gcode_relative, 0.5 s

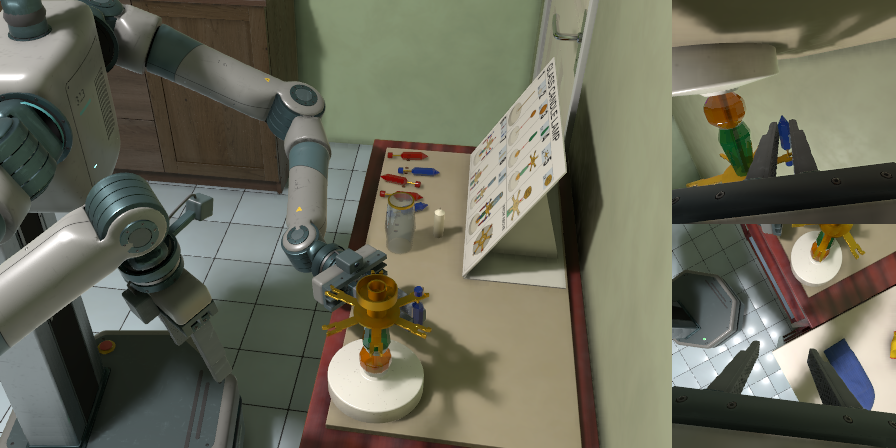R 387 -508 245, 14 15 -98, 71 -71 -1, 75. L 673 -329 122, 68 -73 7, 73 69 0, 17. Camera 592 -1168 988, -3 78 -63, 100 2 -2

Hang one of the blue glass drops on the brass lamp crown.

T2 G91 G1 X-0.8 Y0.4 Z-1.3 A-0.3 B-0.3 C0.0 S32.1
